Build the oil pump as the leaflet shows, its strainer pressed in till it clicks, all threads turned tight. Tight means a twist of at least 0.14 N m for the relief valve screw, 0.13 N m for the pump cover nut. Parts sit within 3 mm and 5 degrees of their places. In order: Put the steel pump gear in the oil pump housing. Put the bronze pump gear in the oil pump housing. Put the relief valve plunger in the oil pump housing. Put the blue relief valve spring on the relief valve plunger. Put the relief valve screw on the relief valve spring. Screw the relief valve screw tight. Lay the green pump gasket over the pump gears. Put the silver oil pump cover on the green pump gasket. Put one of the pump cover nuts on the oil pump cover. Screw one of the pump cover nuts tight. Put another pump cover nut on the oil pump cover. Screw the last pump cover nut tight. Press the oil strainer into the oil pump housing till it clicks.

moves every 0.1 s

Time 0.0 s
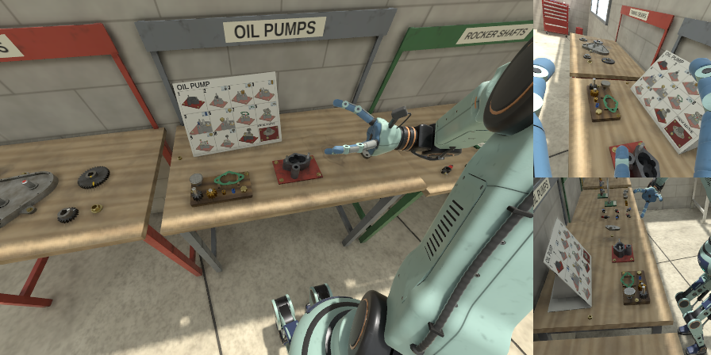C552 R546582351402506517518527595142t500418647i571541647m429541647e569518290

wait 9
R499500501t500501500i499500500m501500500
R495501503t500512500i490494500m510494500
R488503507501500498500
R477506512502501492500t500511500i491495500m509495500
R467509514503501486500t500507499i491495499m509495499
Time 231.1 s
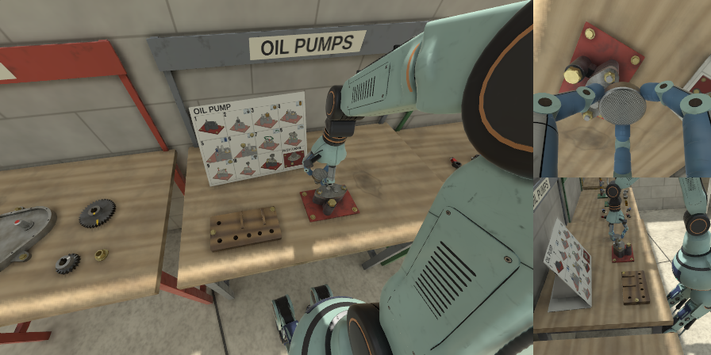C552 R549619352498600500481499598044t500470646i526515646m474516646e551509278

R535508512
R521511508
R509511504
R503506501
R501502500
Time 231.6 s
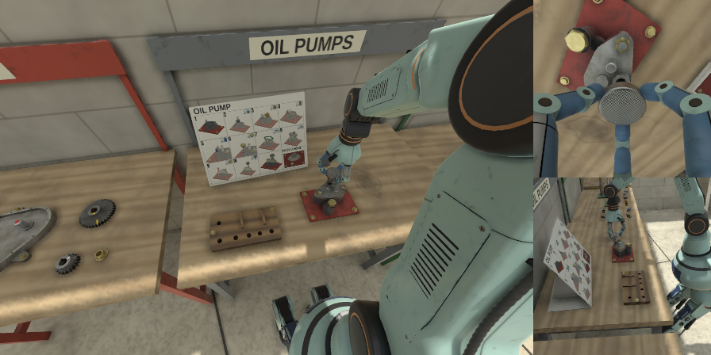C552 R559624355499600500481499598044t500470646i526515646m474516646e553512283

hold
hold
R499501499
R499501498501500500500
R500502498502500501500
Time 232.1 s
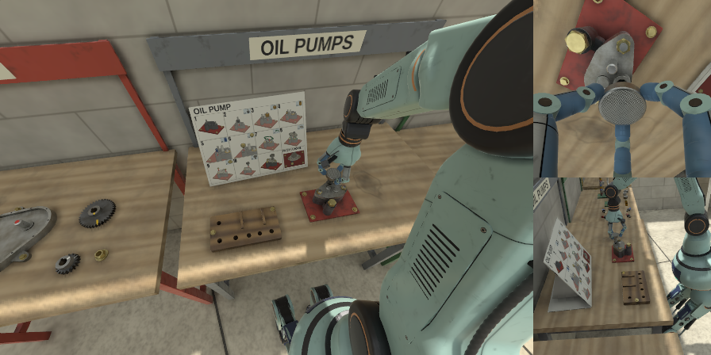C552 R559624355500600501481499598044t500470646i526515646m474516646e553511283

R500504499
R500505500
R500505500
R500504500
R500504500
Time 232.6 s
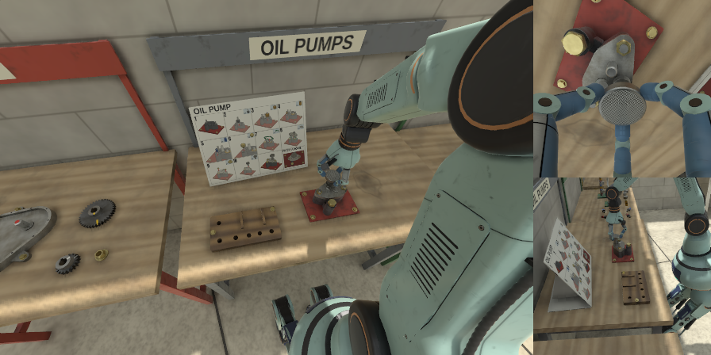C552 R559626355499600502481497598044t500470646i526515646m474516646e553512284

R500505500
R499506500
R499504500
hold
hold
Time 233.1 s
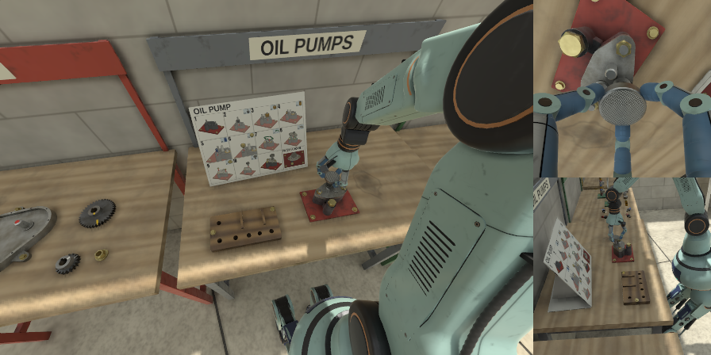C552 R559628355499600502481497598044t500470646i526515646m474516646e553512285

R500503500t500521491i474484486m524484487
R500504500t500530485i464478477m534479478
R499505500t500530485i463478476m535478477
R499506500
R500507500i464478476
R500508500m535478477
hold
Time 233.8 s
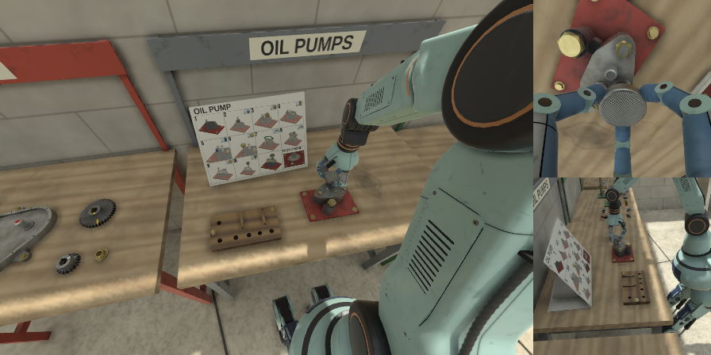C552 R559629355499600503481497598042t500472646i525515646m474516645e553512286

R500508500
hold
hold
R499505500
R499503500
R500501500
R500500500
hold
hold
R499499500
R499498500
hold
hold
R500500500
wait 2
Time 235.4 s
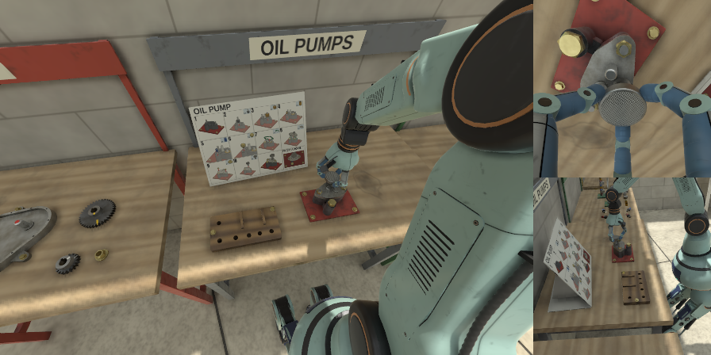C552 R559629355499600502481498598043t500471646i525515646m474516646e553512285

hold
Rt500519492i476486488m523486489
Rt500503499i495497499m504497499
Rt500498500i501501500m499501500
Rt500497500i503502500m497502500
Rt500493500i507504500m494503500
Rt500492500i508504499m493503500
Ri506503500
